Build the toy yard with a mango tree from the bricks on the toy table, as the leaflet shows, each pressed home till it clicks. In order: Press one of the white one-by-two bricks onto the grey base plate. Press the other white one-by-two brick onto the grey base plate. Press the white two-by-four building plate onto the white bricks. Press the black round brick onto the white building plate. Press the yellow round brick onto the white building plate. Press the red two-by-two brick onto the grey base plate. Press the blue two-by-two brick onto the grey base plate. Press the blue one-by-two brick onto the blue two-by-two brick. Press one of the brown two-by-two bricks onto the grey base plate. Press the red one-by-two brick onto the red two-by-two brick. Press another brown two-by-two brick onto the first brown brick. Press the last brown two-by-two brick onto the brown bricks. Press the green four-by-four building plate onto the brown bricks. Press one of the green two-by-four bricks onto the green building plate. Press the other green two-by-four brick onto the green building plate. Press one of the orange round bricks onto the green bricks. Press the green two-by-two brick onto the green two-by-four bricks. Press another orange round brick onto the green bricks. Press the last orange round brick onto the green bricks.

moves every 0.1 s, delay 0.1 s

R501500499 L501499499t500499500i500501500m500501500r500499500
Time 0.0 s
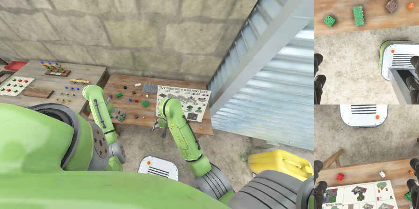C558 R513654297500600500403500526126t518426647i518574647m482574647r482426647e547615232 L422664324500600500597500474126t518574647i518426647m482426647r482574647e452621256

R509498504500497500500t500506500i500494500m500494500r500506500 L507503502500501500500t500494500i500506500m500506500r500494500
R521495511500492500500t500512500i500489500m500489500r500511500e501497503 L518510507500504500500t500488500i500512500m500512500r500488500
R535492520500483500500t500511500i500489500m500489500r500511500e501497508 L532518513500507500500t500489500i500512500m500512500r500488500e501504500
R548490527500473500500t500509499i500489499m500489499r500510499e502496513 L543524518500511500500t500491500i500511500m500511500r500489500e503511502
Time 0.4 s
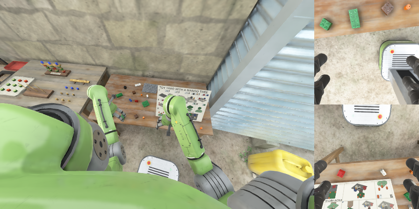C558 R517653299500600500402500521120t518432647i518568647m482568647r482432647e547614232 L425665326500600500596500471119t518568647i518432647m482432647r482568647e453622257

R556489531500468500500t500506500i500489500m500489500r500511500e503494519 L549527520501514500500t500494500i500511500m500511500r500489500e501508502
R557488532500466500500t500505500i500489500m500489500r500511500 L551529520501517500500t500495500i500511500m500511500r500489500
R548489528501472499500t500505500i500488500m500488500r500512500e503488513 L551528518501518499500t500495500i500511500m500511500r500489500e504516511
R536492520501482499500t500507500i500489500m500489500r500511500 L552529515501519499500t500493500i500511500m500511500r500489500
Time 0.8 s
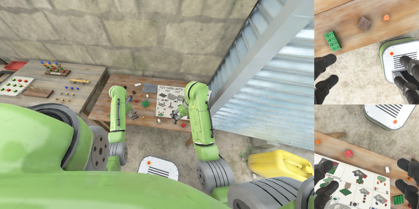C558 R542647314499600499404499471094t518443647i518553647m482553647r482447647e548610240 L448678335499600499586500450093t518557647i518448647m482448647r482552647e454624258

R521495511501491499500t500508500i500489500m500489500r500511500e503501513 L552528510501520499500t500492500i500511500m500511500r500489500e503507505
R508497503t500508500i500488500m500488500r500512500 L553528505500520499500t500492500i500512500m500512500r500488500
Rt500509500i500495500m500495500r500505500 L553528502500519499500t500491500i500505500m500505500r500495500
Rt500509500i500495500m500495500r500505500 L554528499501518499500t500491500i500505500m500505500r500495500
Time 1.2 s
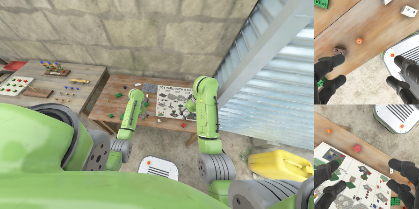C558 R550645318499600500409499460074t518451647i518541647m482541647r482459647e550608245 L468689339499600499571500429073t518549647i518459647m482459647r482541647e456629263

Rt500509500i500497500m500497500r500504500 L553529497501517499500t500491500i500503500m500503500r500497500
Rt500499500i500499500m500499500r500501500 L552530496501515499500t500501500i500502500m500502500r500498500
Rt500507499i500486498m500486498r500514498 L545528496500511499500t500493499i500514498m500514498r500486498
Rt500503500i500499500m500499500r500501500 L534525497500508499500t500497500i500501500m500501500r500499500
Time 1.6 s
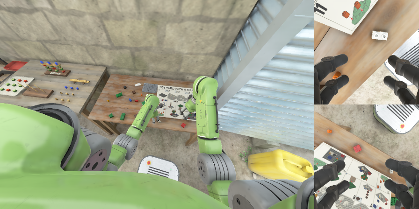C558 R549645318500600500408500460060t518460647i518536647m482536647r482464647e550608245 L491702338499600500551500414060t518539647i518464647m482464647r482536647e462632268

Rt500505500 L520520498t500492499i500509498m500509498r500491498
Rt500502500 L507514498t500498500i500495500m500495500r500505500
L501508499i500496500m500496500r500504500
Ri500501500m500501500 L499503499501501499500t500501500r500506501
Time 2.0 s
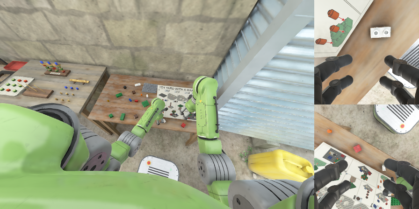C558 R549645318500600500408500460054t518465646i518535647m482535647r482466647e549608245 L500712337499600499544500410048t518534646i518470646m482470646r482530646e465633271

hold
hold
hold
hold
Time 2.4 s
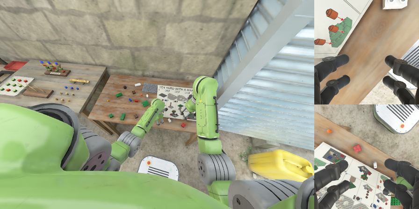C558 R549645318500600500408500460054t518465646i518535647m482535647r482465647e550608245 L501712337500600500544500410053t518535646i518466646m482466646r482535647e465633271

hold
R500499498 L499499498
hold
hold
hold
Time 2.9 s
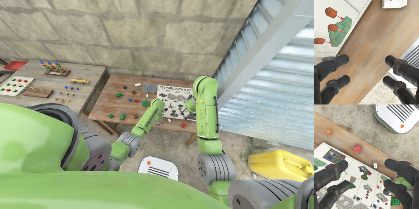C558 R550645318500600500408500460054t518465646i518535647m482535647r482465647e550608245 L500712337500600500544500410053t518535646i518466646m482466646r482535647e465633270

L502493485500509500500t500497500i500503500m500503500r500497500
L504486470500520500500t500495500i500505500m500505500r500495500
L506481461500532500500
L506479456500542500500t500495500i500504500m500504500r500495500
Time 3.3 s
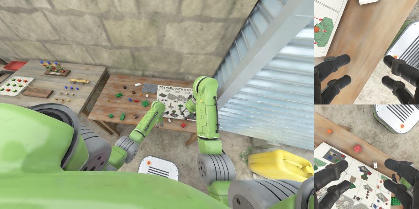C558 R549645317500600500408500460054t518465646i518535647m482535647r482465647e549608244 L501708329500600500525500403047t518532646i518468646m482468646r482532647e463633265

L506480456499546500500t500498500i500503500m500503500
L506481457499547500500t500489497i500516496m500516496r500483495
L506480457499547500500t500498500i500502500m500502500r500497500
L506479455499546500500t500490498i500513497m500513497r500487497
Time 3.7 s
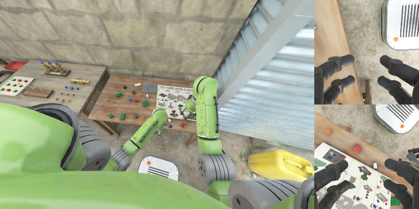C558 R550645318500600500408500460054t518465646i518535647m482535647r482465647e550608245 L504700311500600501458501409031t518524645i518477645m482477645r482522645e455633253

L505481461499536500500t500504502i500494502m500494502r500507502
L504486469499523500500
L502492482499512500500r500508502
L501497493
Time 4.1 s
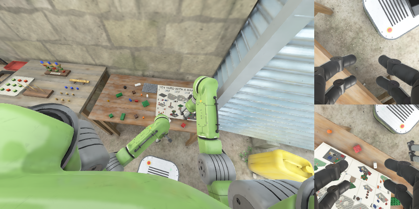C558 R550645318500600500408500460054t518465646i518535647m482535647r482465647e550608245 L506693296500600501422501437034t518526647i518475646m482475646r482525646e448631246

hold
hold
hold
B502505497
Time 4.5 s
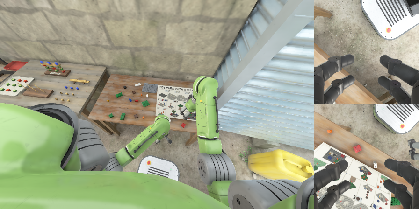C558 R550645318500600500408500460054t518465646i518535647m482535647r482465647e550608245 L506692295500600500421500439037t518527647i518473646m482473646r482527647e447630245

B506513491
B510522485
B514531480
B518539475
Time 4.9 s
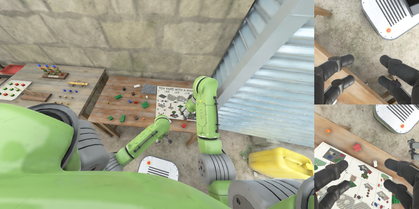C558 R549645318499600501408500460054t518465646i518535647m482535647r482465647e549609246 L505692296500600500421500439037t518527647i518473646m482473646r482527647e447630245

B522546469
B525551465
B527556463
B528559461
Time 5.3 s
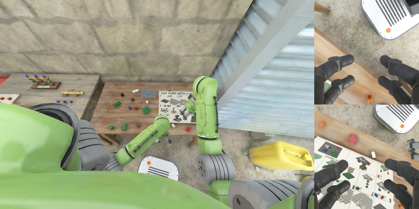C558 R549645318500600500408500460054t518465646i518535647m482535647r482465647e552608244 L506692295500600500421500439037t518527647i518473646m482473646r482527647e450630243

B529560459
B529560458
B529560459
B528558461
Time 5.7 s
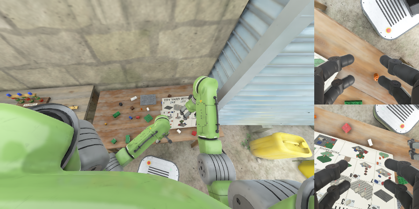C558 R550645318500600500408500460054t518465646i518535647m482535647r482465647e552608244 L506692295500600500421500439037t518527647i518473646m482473646r482527647e450630242

B526555464
B523549467
R502499498500500500500 B520543471
R502499497 L502499498 B517536476
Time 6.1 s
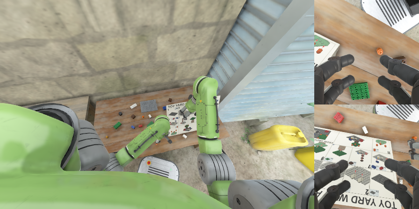C558 R550645317500600500408500460054t518465646i518535647m482535647r482465647e553608243 L507692295501600500421500439037t518527647i518473646m482473646r482527647e450630242

B513528481
B509519487
B504510493
hold
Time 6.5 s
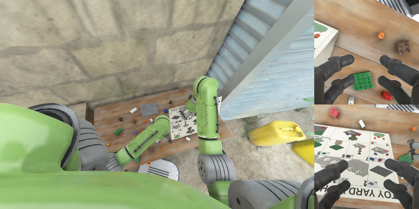C558 R550645317500600500408500460054t518465646i518535647m482535647r482465647e551608243 L507692294500600500421500439037t518527647i518473646m482473646r482527647e449630244

hold
hold
hold
hold
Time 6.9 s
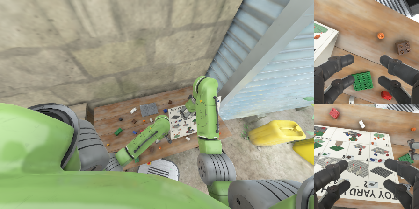C558 R549645318500600500408500460054t518465646i518535647m482535647r482465647e549608245 L506692295500600500421500439037t518527647i518473646m482473646r482527647e447630246

hold
hold
hold
hold
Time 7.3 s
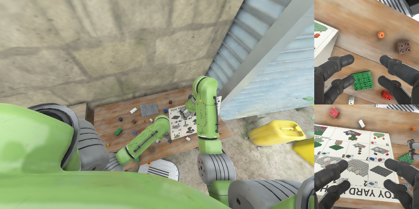C558 R550645318500600500408500460054t518465646i518535647m482535647r482465647e550608245 L506692295500600500421500439037t518527647i518473646m482473646r482527647e448630245

R513509499500507500500 L514500499500511499500t500497500i500502500m500502500r500497500
R527520500500516500500 L528500500499523499500t500494500i500505500m500505500r500495500
R540529500500528500500 L537500502499534498500r500495500
R547535500500538500500e510524500 L540500502499543497500t500499500i500501500m500501500r500499500e513502511
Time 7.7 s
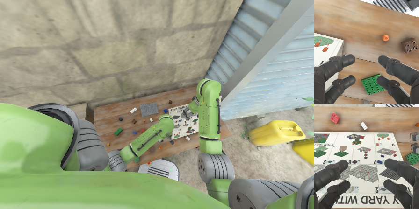C558 R557651318500600500403500476054t518465646i518535647m482535647r482465647e551612246 L514692296501600499409501459031t518523647i518476646m482476646r482524647e451631249

R548536498500543500500 L538500501500547497500t500494498i500508498m500508498r500492498
R545533495500545499500 L535500500500547497500t500499500i500502500m500502500r500499500
R542530492501545499500 L533500500500547496500
R541530491501545499500 L531500500501547495500t500502501i500498501m500498501
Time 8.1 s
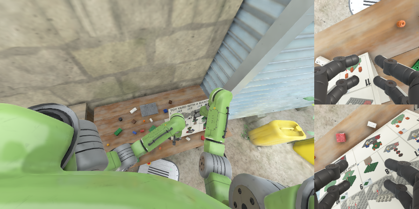C558 R577666317499600499408500540054t518465646i518535647m482535647r482465647e555622246 L530692296504600496404505527022t518519646i518481646m482481646r482519646e461632255

R541531490500545499500 L530500501501547495500
R542532488500545499500 L529500501502546495500
R546534486500544499500 L530500501502546494500
R546534485500541499500 L530502500502547494500
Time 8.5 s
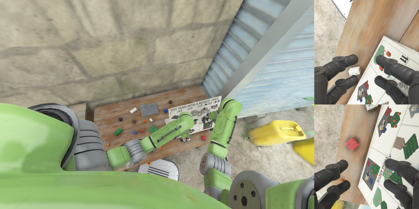C558 R596680312499600500454500589054t518465646i518535647m482535647r482465647e560631245 L544693296507600494445509583025t518521647i518479646m482479646r482521647e471632261

R538528486500530499500 L531505500503547494500
R526519490501518499500 L531508501504547494500
R513509495501508499500 L530515501504547493500
R503502498500502499500 L527523500504545493500
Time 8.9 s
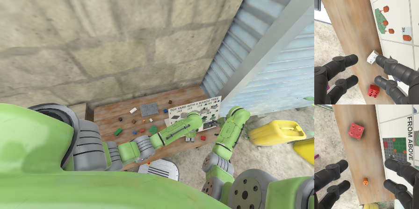C558 R611692307499600500492500600054t518465646i518535647m482535647r482465647e564635246 L558696296511599491513507599025t518521647i518479646m482479646r482521647e481632265

L519528500504537494500
L510528500503527495500
L503523500502515496500
L499516500501505498500
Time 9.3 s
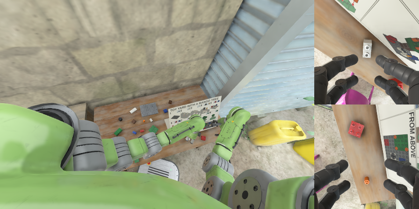C558 R611692307500600500492500600054t518465646i518535647m482535647r482465647e564635245 L565708297513599489559501581025t518521647i518479646m482479646r482521647e489632269

L498508499
hold
hold
L499499500
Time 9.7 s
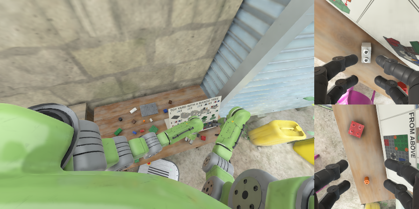C558 R611692307500600500492500600054t518465646i518535647m482535647r482465647e565635246 L565711297514598489561500579025t518521647i518479646m482479646r482521647e490632269

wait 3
R498498500
hold
R498499499
hold
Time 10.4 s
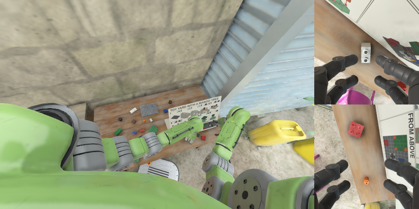C558 R611691307500600500492500600054t518465646i518535647m482535647r482465647e564635246 L565711297514598489561500580025t518521647i518479646m482479646r482521647e490632269

hold
L499505499
L500510498
L500511498500499500500
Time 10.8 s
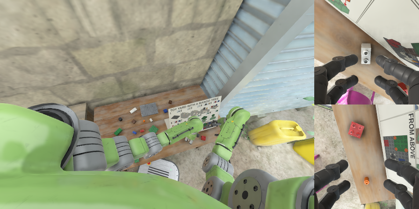C558 R611692307500600500492500600054t518465646i518535647m482535647r482465647e564635245 L565713297514598489560500580025t518521647i518479646m482479646r482521647e490632269

L499510499
L499508499
L499504499
hold
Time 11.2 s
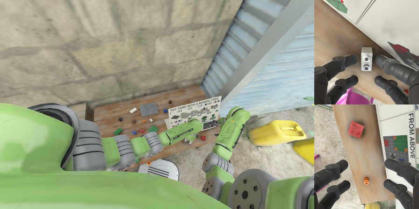C558 R611692307500600500492500600054t518465646i518535647m482535647r482465647e564635245 L566717296514598489560500580025t518521647i518479646m482479646r482521647e491632270

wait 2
Lt500497500i500502500m500502500r500497500
Lt500494500i500505500m500505500r500495500
hold
Lt500494500i500505500m500505500r500495500
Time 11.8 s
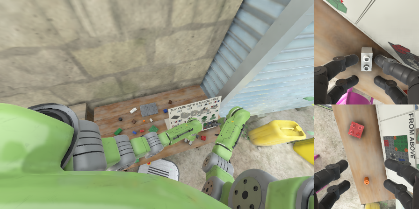C558 R611692307500600500492500600054t518465646i518535647m482535647r482465647e564635245 L566717296514598489560500580021t518518647i518481646m482481647r482519647e491632270

Lt500496500i500505500m500505500r500495500
Lt500497500i500505500m500505500r500495500
Lt500494497i500508497m500507497r500493497
Lt500485493i500521490m500518491r500481491
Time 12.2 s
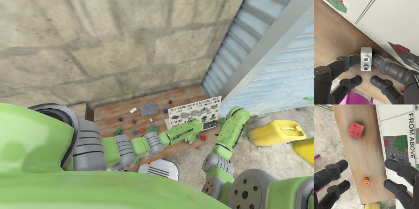C558 R611692307500600500492500600054t518465646i518535647m482535647r482465647e564635245 L566717296514598489560500580013t518513647i518485647m482487647r482513647e491632270

Lt500480490i500527486m500523487r500476487
Lt500484492i500523488m500516492r500484492
Lt500484492i500523489r500487493
Lt500485493i500522490m500512494r500488494
Lt500485494i500521491m500512495r500489495
Lt500486494i500520491m500511495
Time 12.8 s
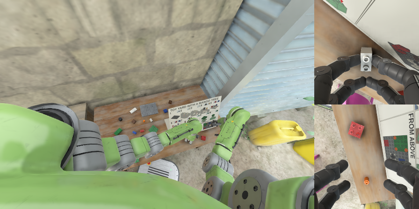C558 R611692307500600500492500600054t518465646i518535647m482535647r482465647e564635245 L566717296514598489560500580010t518512646i518486646m482494643r482505643e491632270

Lr500490495
R498500499500501500500 L498497499t500484492i500523489m500514493r500487493
R493508494500505500500 L491488496500499500500t500476487i500534480m500524485r500476485
R486517489500511500500 L482479491500496500500t500473485i500537477m500528482r500472482
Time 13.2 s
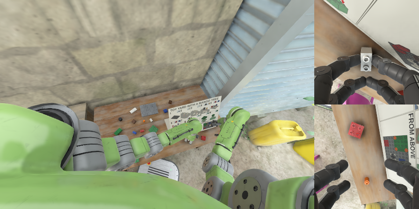C558 R610692307500600500493500600054t518465646i518535647m482535647r482465647e564635245 L565716296514599489560500580010t518512646i518486646m482494643r482505643e491632269

R478527483500519500500 L462481481500489502500t500473484i500538476r500472481
R474533480500525499500e490506488 L444488472500483503500e445519471
R478531483500521499500e485507481 L435494468499477504500m500528482
R485525489501513499500 L434498469499473504500
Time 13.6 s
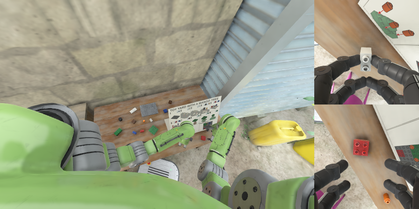C558 R602705300500600499522501597054t518465646i518535647m482535647r482465647e558639238 L547709288513599493543501590009t518511646i518486646m482495643r482505643e473639260

R493519494501506500500 L434500472499470504500
R499512499 L435499478499469504500
R501505500 L436499497500466505500
L440499520500464504500
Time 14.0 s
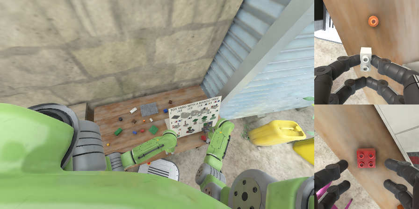C558 R600712298500600500530500595054t518465646i518535647m482535647r482465647e556641235 L519708278510599497500503600009t518511646i518486646m482495643r482505643e447640248

R499500499 L452498542501463503500
L466498556502462503500
L474498565502461503500
L477498567502461503500
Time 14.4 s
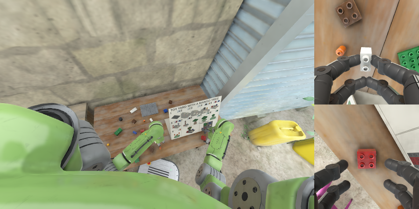C558 R600712298500600500530500595054t518465646i518535647m482535647r482465647e557641235 L501708298507600503446501584009t518511646i518486646m482495643r482505643e443638240

L478498567503462502500
L477498568504463501500
L477497568505464500500
L477497567505466500500
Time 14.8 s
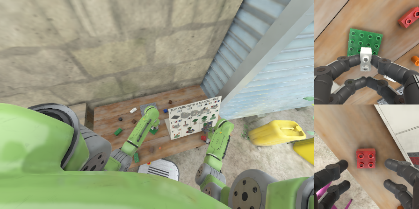C558 R599712298500600500530500595054t518465646i518535647m482535647r482465647e556641235 L492707327502600508410499543009t518511646i518486646m482495643r482505643e454639251

L477497567504468500500
L477497567504470499500
L478498567505473499500
L478501565504476499500
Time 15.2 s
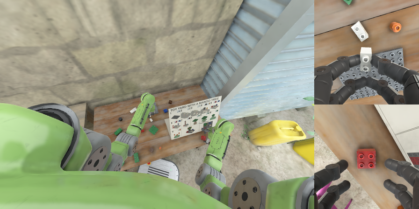C558 R599712298500600500530500595054t518465646i518535647m482535647r482465647e556641235 L484706353499599513400499503009t518511646i518486646m482495643r482505643e461637272

L482506553503483499500
L487510537503489499500
L492513518
L497512505
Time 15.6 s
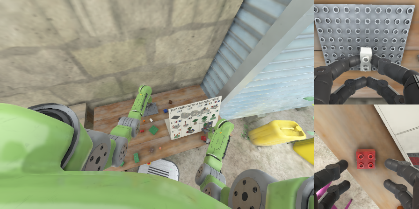C558 R599712298500600500530500595054t518465646i518535647m482535647r482465647e556641234 L476709375497599515403501477009t518511646i518486646m482495643r482505643e463631291

L499507500
hold
hold
hold
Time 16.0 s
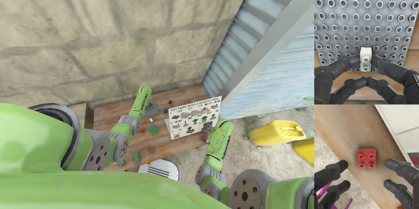C558 R599712298500600500530500595054t518465646i518535647m482535647r482465647e556641235 L476712377497599517403501476009t518511646i518486646m482495643r482505643e463630294

hold
hold
R501500499
hold
R500499499 Lt500474486
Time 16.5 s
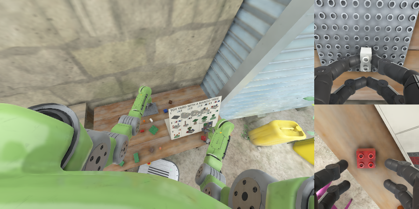C558 R600712298500600500530500595054t518465646i518535647m482535647r482465647e556641235 L476712377497599517403501476009t518511646i518486646m482495643r482505643e463630293

hold
hold
L500503498
L500506497
hold
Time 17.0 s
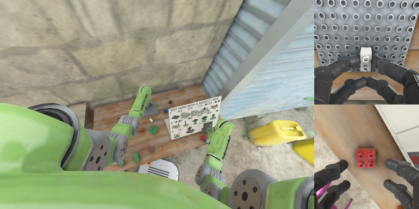C558 R600712298500600500530500595054t518465646i518535647m482535647r482465647e556641235 L476713377497599517403501476009t518511646i518486646m482495643r482505643e463630293

hold
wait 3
L500500498i500539475
hold
hold
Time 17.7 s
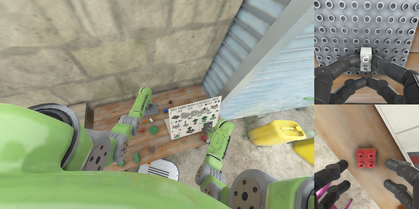C558 R600712298500600500530500595054t518465646i518535647m482535647r482465647e556641235 L476714376497599517403501476009t518511646i518486646m482495643r482505643e463631293

hold
L499501499
L499503499
L499505498
L500506498
